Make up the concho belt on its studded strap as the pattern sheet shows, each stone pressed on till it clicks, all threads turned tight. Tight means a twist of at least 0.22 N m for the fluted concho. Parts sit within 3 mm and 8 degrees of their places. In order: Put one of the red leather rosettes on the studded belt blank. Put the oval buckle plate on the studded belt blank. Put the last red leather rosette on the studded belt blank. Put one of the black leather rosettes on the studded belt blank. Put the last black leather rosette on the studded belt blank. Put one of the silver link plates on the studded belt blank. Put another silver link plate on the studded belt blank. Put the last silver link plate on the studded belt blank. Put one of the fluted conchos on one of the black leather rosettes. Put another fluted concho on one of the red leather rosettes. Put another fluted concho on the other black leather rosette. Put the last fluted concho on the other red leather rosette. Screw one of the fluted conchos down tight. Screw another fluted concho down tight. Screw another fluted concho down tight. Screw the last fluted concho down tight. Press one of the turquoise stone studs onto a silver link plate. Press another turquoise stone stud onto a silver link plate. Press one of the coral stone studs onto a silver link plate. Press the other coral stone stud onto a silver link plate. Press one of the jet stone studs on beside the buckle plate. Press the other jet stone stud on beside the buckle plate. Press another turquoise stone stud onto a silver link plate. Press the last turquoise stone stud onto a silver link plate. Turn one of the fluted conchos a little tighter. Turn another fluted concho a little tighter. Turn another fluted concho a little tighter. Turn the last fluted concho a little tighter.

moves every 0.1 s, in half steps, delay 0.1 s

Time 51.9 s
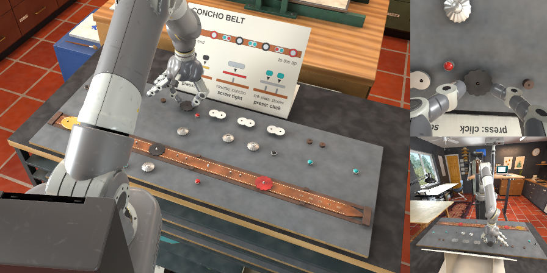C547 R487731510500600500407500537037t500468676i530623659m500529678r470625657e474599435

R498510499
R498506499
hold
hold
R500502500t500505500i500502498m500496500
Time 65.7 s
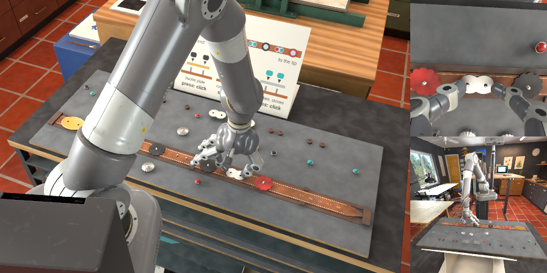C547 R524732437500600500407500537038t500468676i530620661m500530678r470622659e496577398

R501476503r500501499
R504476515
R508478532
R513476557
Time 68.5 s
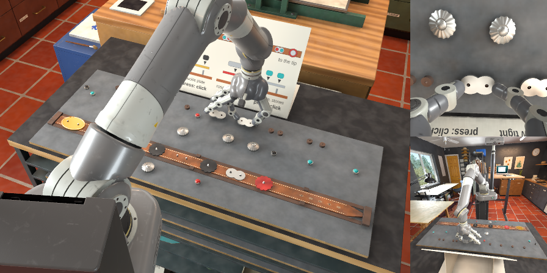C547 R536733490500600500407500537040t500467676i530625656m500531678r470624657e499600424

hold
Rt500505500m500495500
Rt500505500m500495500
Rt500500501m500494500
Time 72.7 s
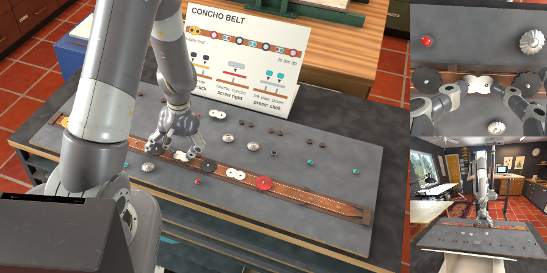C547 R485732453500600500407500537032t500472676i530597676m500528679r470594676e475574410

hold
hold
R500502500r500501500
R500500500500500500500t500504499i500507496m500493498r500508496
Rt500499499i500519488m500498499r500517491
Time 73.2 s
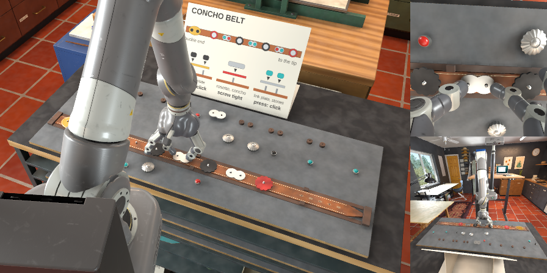C547 R485733453500600500407500537032t500472676i530597676m500528679r470595676e475575411

R500498500t500496500i500521487m500502500r500525484
R500494500t500495500i500518488m500503500
R500488500t500496500i500512491r500513490
R500482500t500498500r500507494
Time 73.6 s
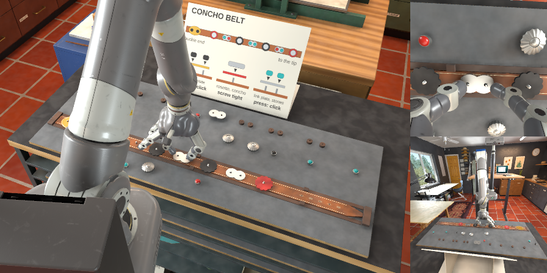C547 R485732453500600500407500537036t500469676i530619662m500529678r470618663e475575410

R502476501
R508474513
R517476528
R530476549
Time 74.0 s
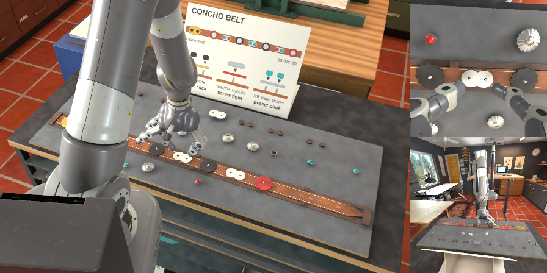C547 R486728454500600500407500537039t500467676i530624657m500530678r470624657e475572407

R540476567
R551486586
R560496602e526544548
R565500608e527552554
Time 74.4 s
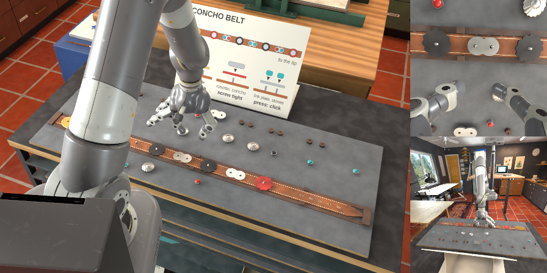C547 R494723468500600500407500537039t500467676i530625657m500530678r470625657e478576410

R563502607e528556552
R556510593
R547518574
R534518554
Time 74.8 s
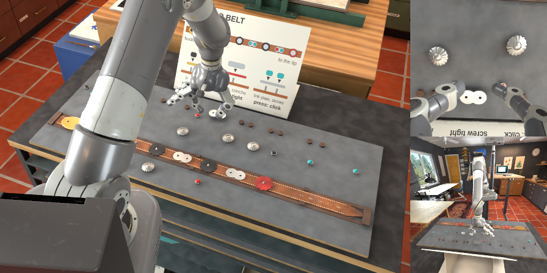C547 R507724491499600499407500538039t500467676i530625657m500530678r470625657e485588422

R522514536
R511508517
R502502504
hold
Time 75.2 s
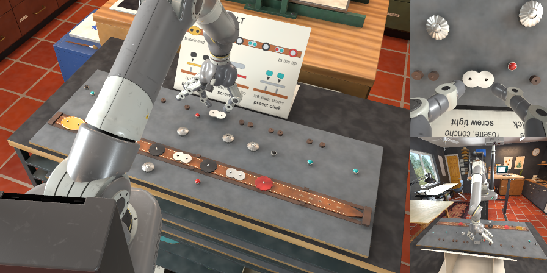C547 R513727500500600499407500537039t500467676i530625657m500530678r470625657e487596427

hold
R498510499
R497520501500498500500
R497524501
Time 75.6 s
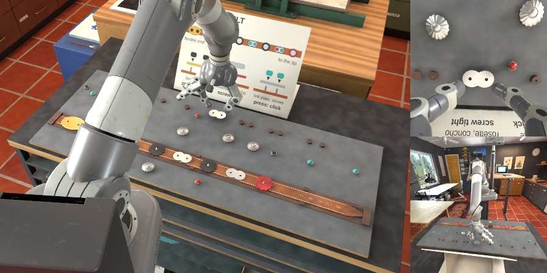C547 R513728500500600500407500538039t500467676i530625657m500530678r470625657e487596427

R498520499
R498516499
R500510500
hold
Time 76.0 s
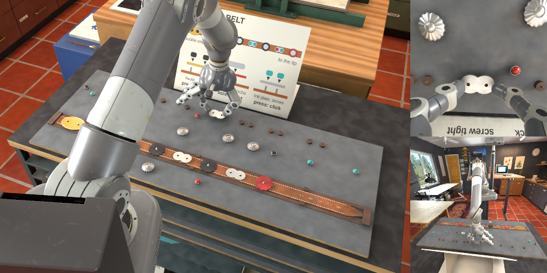C547 R512732500500600500407500537039t500467676i530625657m500530678r470625657e488598429

hold
Rt500505500m500494500
hold
Rt500505500
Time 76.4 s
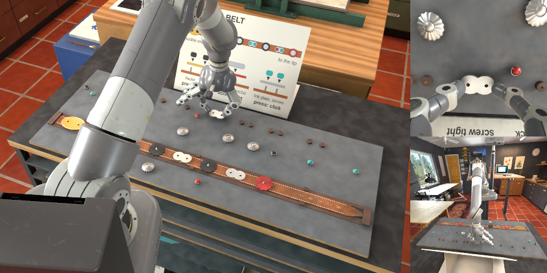C547 R512732500500600500407500537037t500469676i530625657m500529679r470625657e488599429

Rt500505500m500493499
Rt500501500m500493499
Rm500498500
Rt500504499i500499501m500494498r500499502
Rt500507498i500493506m500490497r500495505
Rm500489497r500493506
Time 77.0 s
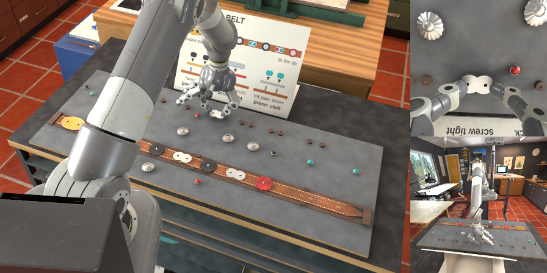C547 R512732500500600500407500537032t500471676i530624657m500527679r470624657e488598429

R501500498t500507498i500492506r500493506
R501496498i500492506r500492506
R501492498i500492506r500492506
R500484500i500492505r500492506
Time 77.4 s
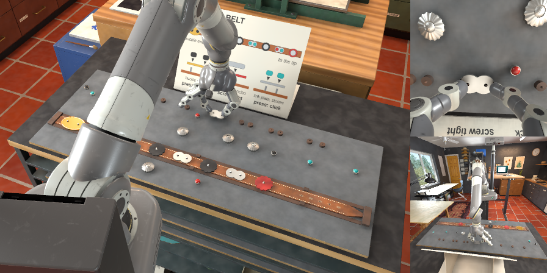C547 R512732500500600500407500537032t500471676i530614666m500527679r470615665e488598429

R500480500i500492505r500492505
R492482497i500492505r500492505
R477488492i500492505
R457490486i500492504r500494503
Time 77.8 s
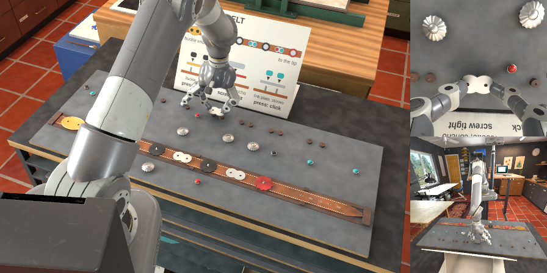C547 R511728499500600500407500537032t500471676i530604672m500527679r470605671e487596428

R438490478
R417494469r500496502
R396496462i500497501r500496502
R383498459
